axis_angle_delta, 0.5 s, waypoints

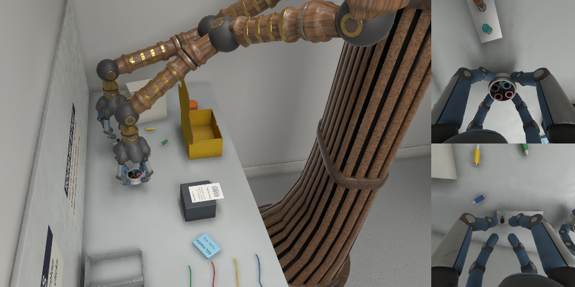R 812 -111 98, 0 0 -100, 28 96 0, 40, tips 0 -30 179, 30 0 179, 0 29 178, -29 0 178. L 709 88 51, -1 1 -100, -52 -86 0, 57, tips 0 36 179, 38 0 178, 0 -41 179, -39 0 179. Base. Camera 448 1104 1100, -3 -76 -65, -100 -1 5

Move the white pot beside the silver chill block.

right position: 0.0 0.1 0.0; rotation: -0.68 0.70 0.22 0.1; gripper: 4.0; index: 0.0 0.0 -0.1; middle: 0.0 0.0 0.0; ring: 0.0 0.0 0.0
left position: 0.3 -0.3 -3.0; rotation: -0.76 -0.65 0.00 1.0; gripper: 4.3; thumb: 0.0 -1.2 -0.5; index: -1.4 0.0 -0.5; middle: 0.0 1.7 -0.6; ring: 1.5 0.0 -0.6
base: 0.0 0.0 0.0
